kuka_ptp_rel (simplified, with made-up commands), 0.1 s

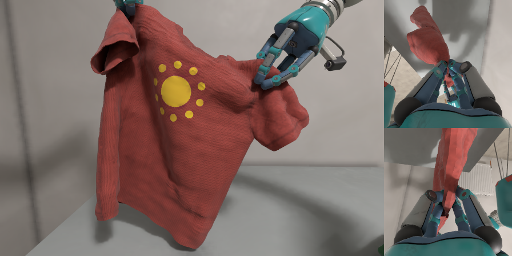R joints 99 59 -78 87 -44 67 80, 491 -103 359, -5 63 -77, -81 43 40, 0, tips 0 -3 123, 10 0 126, 0 9 127, -6 0 124. L joints 126 54 -88 80 -62 85 85, 505 137 488, 30 -15 -94, 83 53 18, 1, tips 0 6 124, 7 0 128, 0 -8 125, -9 0 125. Torso joints 463. Base. Head 3 8. Camera 169 5 317, 99 5 -14, 5 -100 0

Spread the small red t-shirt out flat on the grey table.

R: PTP_REL {A1 2.96, A2 0.25, A3 -2.42, A4 0.02, A5 -0.61, A6 0.30, A7 1.09}
L: PTP_REL {A1 -0.19, A2 -0.27, A3 -0.35, A4 -0.58, A5 0.14, A6 0.36, A7 0.55}
L: GRIP(0.0)
